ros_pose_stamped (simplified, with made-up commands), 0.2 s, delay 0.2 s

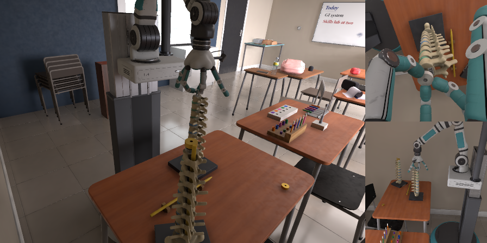R 475 -4 329, 0 0 -100, 50 -86 0, 20, tips 0 -18 132, 99 -32 141, 10 14 132, -11 14 132, -93 -30 143. Base. Camera 1040 -484 574, -72 54 -44, 58 81 5
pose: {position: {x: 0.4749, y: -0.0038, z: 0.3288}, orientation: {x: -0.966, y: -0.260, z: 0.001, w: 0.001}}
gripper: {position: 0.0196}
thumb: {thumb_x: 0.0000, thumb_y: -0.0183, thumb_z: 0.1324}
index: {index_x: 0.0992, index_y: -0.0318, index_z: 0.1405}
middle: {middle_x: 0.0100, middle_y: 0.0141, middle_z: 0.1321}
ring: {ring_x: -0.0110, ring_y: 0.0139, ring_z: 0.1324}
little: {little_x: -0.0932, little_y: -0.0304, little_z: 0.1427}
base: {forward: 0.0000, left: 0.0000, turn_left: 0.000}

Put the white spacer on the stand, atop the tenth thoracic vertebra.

pose: {position: {x: 0.4743, y: -0.0041, z: 0.3167}, orientation: {x: -0.966, y: -0.260, z: 0.001, w: 0.001}}
gripper: {position: 0.0180}
index: {index_x: 0.1001, index_y: -0.0318, index_z: 0.1401}
ring: {ring_x: -0.0105, ring_y: 0.0139, ring_z: 0.1319}
little: {little_x: -0.0932, little_y: -0.0304, little_z: 0.1426}
